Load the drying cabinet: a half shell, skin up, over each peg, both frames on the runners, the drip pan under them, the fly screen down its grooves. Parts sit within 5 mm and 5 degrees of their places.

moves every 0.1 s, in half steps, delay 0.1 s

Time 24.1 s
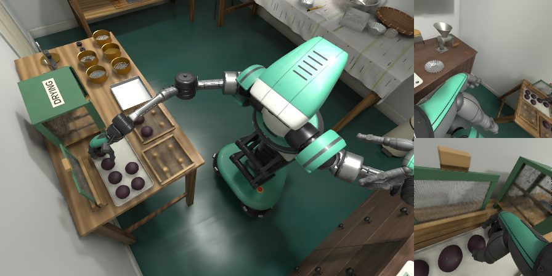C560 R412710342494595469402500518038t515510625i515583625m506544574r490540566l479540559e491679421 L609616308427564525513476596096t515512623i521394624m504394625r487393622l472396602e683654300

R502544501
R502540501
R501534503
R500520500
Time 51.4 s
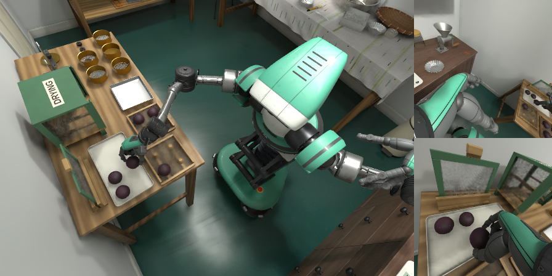C560 R446707345494595469402500518033t515514625i515579626m507544568r490540560l479540554e490681436 L609616308427564525513476596096t515512623i521394624m504394625r487393622l472396602e683654300

R579500559
R570508549
R555518538t501508499m500501498r500501499l500501499
R536518525
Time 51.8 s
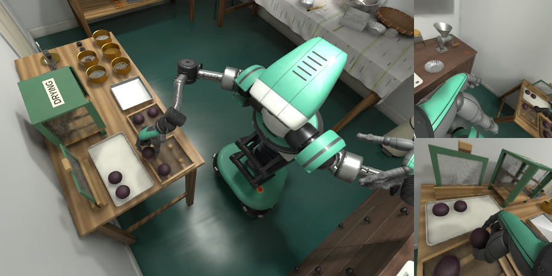C560 R459709354494595468402499518033t515513625i515579625m507544565r490541558l479541553e492681448 L609615308427564525513476596096t515512623i521394624m504394625r487393622l472396602e683654300

R517512512
hold
hold
hold
R501518498
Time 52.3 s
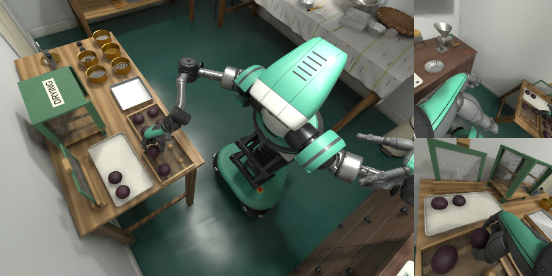C560 R460710355494595469402500518034t515513624i515579625m507545564r490542558l479542552e493682450 L609616308427564525513476596096t515512623i521394624m504394625r487393622l472396602e683654300

R501534496
R501544496e501508503
R499538497
R500524500
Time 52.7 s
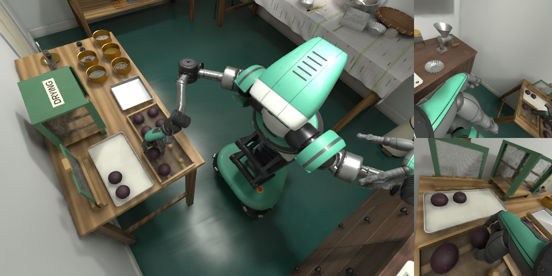C560 R460716354494595469402500518034t515513624i515579625m507545564r490542558l479542552e493683450 L609616308427564525513476596096t515512623i521394624m504394625r487393622l472396602e683654300

hold
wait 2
Rt500504500i500496500
Rt499500500i500499500
Rt500499500i500501500
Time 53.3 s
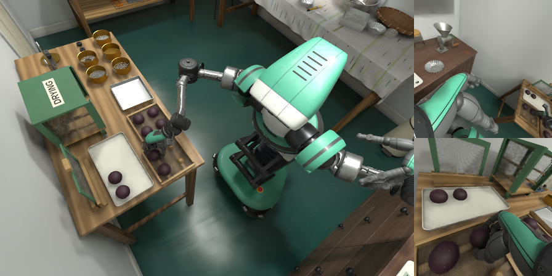C560 R460718354494595469402500518035t515512624i515580626m507545564r490542558l479542552e493684450 L609616308427564525513477596096t515512623i521394624m504394625r487393622l472396602e683654300

Rt500498500i500502500
Ri500502500
hold
R500486500m500499503r500500502l500499502
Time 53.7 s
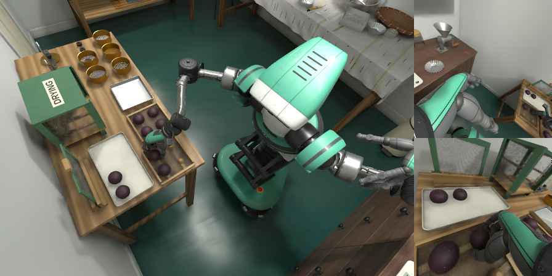C560 R460718354494595469402500518037t515511624i515582625m507545564r490542558l479542552e493684450 L609616308427564525513476596096t515512623i521394624m504394625r487393622l472396602e683654300

R500464500m500499506l500500503
R492444491m500500506r500499506l500498505
R484438473m500500506l500499503
R467452449m500500504r500499505
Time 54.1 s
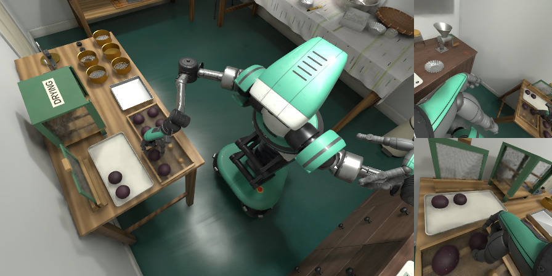C560 R459709352494595469402500518037t515511624i515582625m507544571r490541563l478540557e492681447 L609615308427564525513477596096t515512623i521394624m504394625r487393622l472396602e683654300

R450478424r500500502l500500502
R437498407m500500502r500500502
R433506399
R433506399
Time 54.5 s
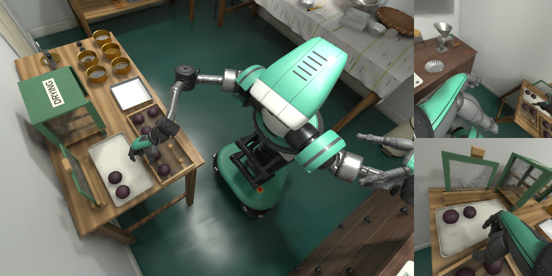C560 R446707333495595469402501518037t515511624i515582625m507544574r490540566l478540559e490680429 L608616308427564525513477596096t515512623i521394624m504394625r487393622l472396602e683654300

R434506402l501499501
R437504407
R442504415
R457502439
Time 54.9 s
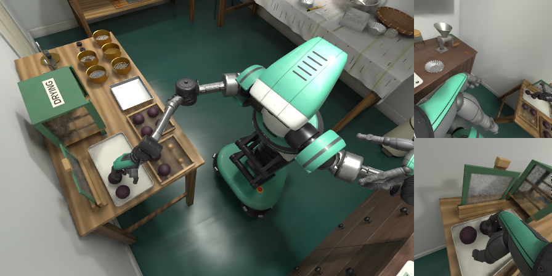C560 R434708315495595469402501518037t515511624i515582625m507544574r490540566l479539560e494677406 L609616308427564525513477596096t515512623i521394624m504394625r487393622l472396602e683654300

R479502470
hold
hold
hold
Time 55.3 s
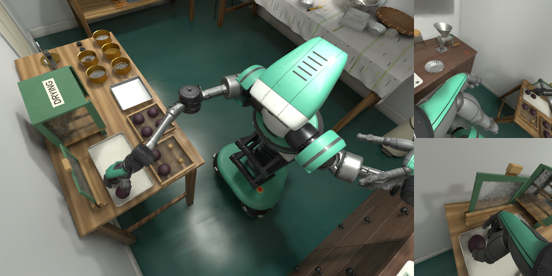C560 R433708313494595469402500518037t515511624i515582625m507544574r490540566l479539560e497677400 L609615308427564525513477596096t515512623i521394624m504394625r487393622l472396602e683654300

R502518501t500498500i500502500
R501534503
R501546503
R501542503
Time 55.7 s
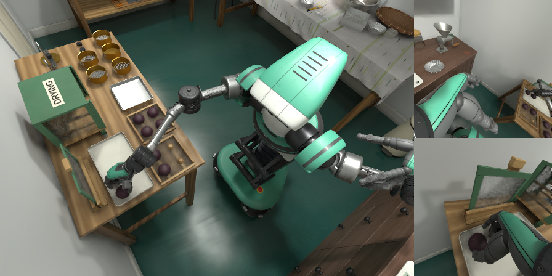C560 R433715313494595469402500518039t515509624i515584625m507544574r490540566l479539560e496679401 L609616308427564525513476596096t515512623i521394624m504394625r487393622l472396602e683654300

R501540503
R499534502
R500522500
hold
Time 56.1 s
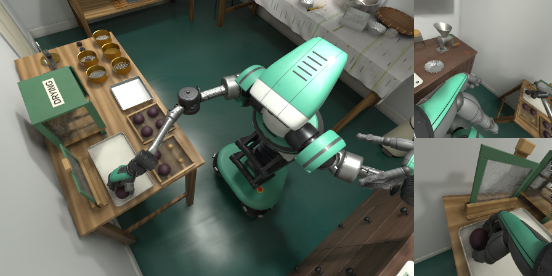C560 R433719313494595468402500518040t515509624i515584625m507544574r490540566l479539560e496682402 L609615308427564525513477596096t515512623i521394624m504394625r487393622l472396602e683654300

Ri500501500
hold
hold
Rt500505500i500495500
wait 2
Ri500495500
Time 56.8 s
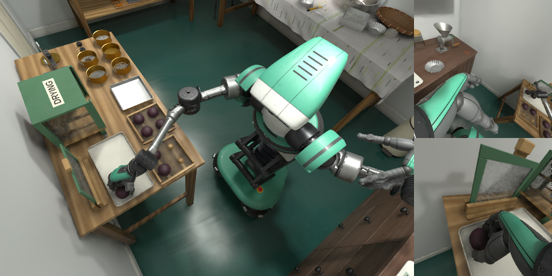C560 R433719313494595468402500518038t516510624i515582625m507544574r490540566l479539560e496682402 L609616308427564525513477596096t515512623i521394624m504394625r487393622l472396602e683654300

Ri500495500
Rt499504500i500495500
Rt499505500
Rt499501500i500499500
Rt499505500i500495500m500500499r500500499l500500499
Rt500507499i501493499m500500497r500500497l500500497
R500498500l501500497
R500476500t500508499i501492499m500500497r500500497
R509450505t500508500m500500497r500500497l501501498
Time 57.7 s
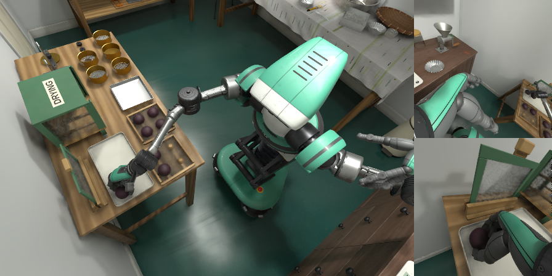C560 R433719313494595469402500518034t516512624i516579625m507544572r490540563l479539557e496681402 L609616308427564525513476596096t515512623i521394624m504394625r487393622l472396602e683654300

R526428515
R552438533m500500497r500500497l500500498
R574466548m500500497r500500497l500500498
R590490558
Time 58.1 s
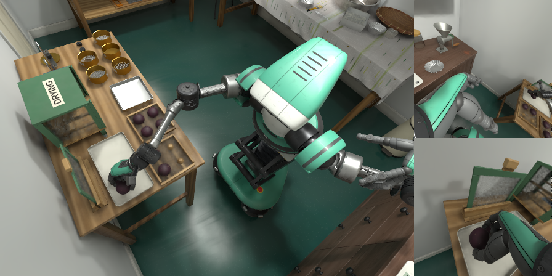C560 R440707317494595469402499518034t516513624i516579625m507544568r491540560l479540555e493678411 L609615308427564525513476596096t515512623i521394624m504394625r487393622l472396602e683654300

R595498562m500500497r499501498l500501498
R597498563
R597498563
R597498563
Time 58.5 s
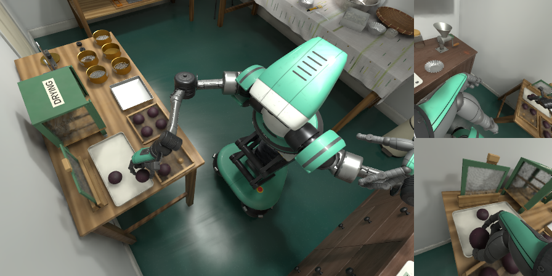C560 R460707331493595468402499518034t515513624i516579625m507544565r490541558l479541552e490679426 L609615308427564525513476596096t515512623i521394624m504394625r487393622l472396602e683654300

R597500563r500502499l500501500
R594504559
R589510556
R578516550
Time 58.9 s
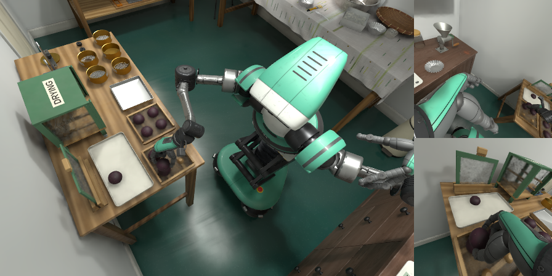C560 R477707342493595468402499518034t515513624i516579625m507544565r490543557l478541552e490680436 L609615308427564525513476596096t515512623i521394624m504394625r487393622l472396602e683654300

R564518541
R543514529
R521506513
hold
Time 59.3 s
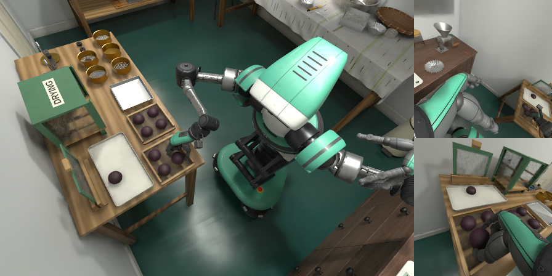C560 R488710349494595468402500518034t515513624i516579625m507544565r490543557l478541552e491681440 L609616308427564525513476596096t515512623i521394624m504394625r487393622l472396602e683654300

R500500500
hold
hold
hold
R500518500t502508499i500493499m500501500
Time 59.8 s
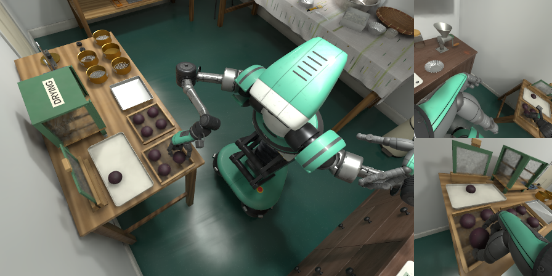C560 R488710349494595469402500518034t516513624i516579625m507544565r490543557l478541552e491681440 L609616308427564525513477596096t515512623i521394624m504394625r487393622l472396602e683654300

R502534501
R502544501
R500538500
R500524500
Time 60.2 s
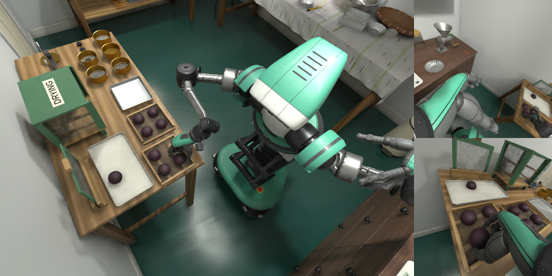C560 R488718349494595469402500518034t517513624i515579625m507545565r490543557l478541552e491684441 L609616308427564525513476596096t515512623i521394624m504394625r487393622l472396602e683654300

hold
hold
Rt499507500
hold
Rt499504500i500496500
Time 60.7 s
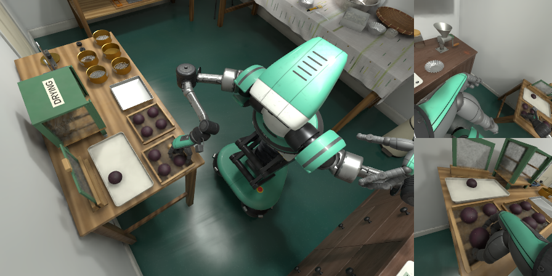C560 R488718349494595469402500518035t517513624i515579625m507545565r490543557l478541552e491685441 L609616308427564525513476596096t515512623i521394624m504394625r487393622l472396602e683654300

Rt501500500i500501500
Rt501499500
Rt501498500i500502500
R500488500i500501500
